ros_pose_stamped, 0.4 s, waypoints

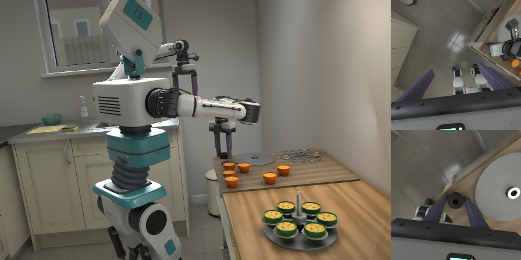R 449 -116 886, 0 0 -100, 7 -100 0, 54. L 428 104 1166, 0 0 -100, 0 -100 0, 128. Base. Camera -697 -1199 1373, 65 73 -22, 73 -68 -8
right_pose: {position: {x: 0.4488, y: -0.1163, z: 0.8865}, orientation: {x: 0.999, y: 0.037, z: -0.001, w: 0.001}}
right_gripper: {position: 0.0544}
left_pose: {position: {x: 0.4278, y: 0.1039, z: 1.1662}, orientation: {x: 1.000, y: 0.000, z: 0.001, w: 0.000}}
left_gripper: {position: 0.1280}
base: {forward: 0.0000, left: 0.0000, turn_left: 0.000}

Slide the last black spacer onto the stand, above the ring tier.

right_pose: {position: {x: 0.4489, y: -0.1162, z: 0.8864}, orientation: {x: 0.999, y: 0.038, z: 0.000, w: 0.000}}
right_gripper: {position: 0.0354}
base: {forward: -0.0003, left: 0.0000, turn_left: 0.000}
